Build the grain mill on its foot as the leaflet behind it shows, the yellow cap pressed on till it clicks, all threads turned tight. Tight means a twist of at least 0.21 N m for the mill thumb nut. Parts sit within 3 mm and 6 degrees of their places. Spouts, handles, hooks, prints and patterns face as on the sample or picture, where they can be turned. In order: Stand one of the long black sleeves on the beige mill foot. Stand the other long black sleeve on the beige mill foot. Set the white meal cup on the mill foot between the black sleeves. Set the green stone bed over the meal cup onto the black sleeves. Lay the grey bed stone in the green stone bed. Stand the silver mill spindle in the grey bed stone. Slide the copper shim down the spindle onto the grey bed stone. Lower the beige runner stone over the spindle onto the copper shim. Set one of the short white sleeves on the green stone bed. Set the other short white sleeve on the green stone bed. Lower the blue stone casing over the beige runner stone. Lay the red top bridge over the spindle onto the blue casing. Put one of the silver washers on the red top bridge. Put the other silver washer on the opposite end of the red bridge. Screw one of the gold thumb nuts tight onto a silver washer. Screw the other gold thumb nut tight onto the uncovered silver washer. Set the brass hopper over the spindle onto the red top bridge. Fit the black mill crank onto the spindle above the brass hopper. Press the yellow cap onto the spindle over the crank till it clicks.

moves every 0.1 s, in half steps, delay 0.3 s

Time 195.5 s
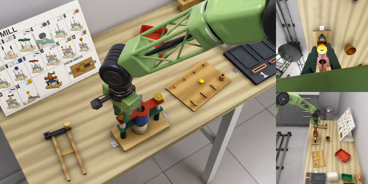C552 R487739413500600500439500579028e572603385

R502500500500582500500
R502500500500582500500
R502500500500582500500
R502500500500582500500
R502500500500582500500
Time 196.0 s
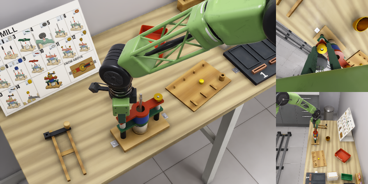C552 R487739413500600500512500599028e572602385

R502500500500582500500
R502500500500582500500
R502500500500582500500
R502500500500582500500
R500500500500582500500
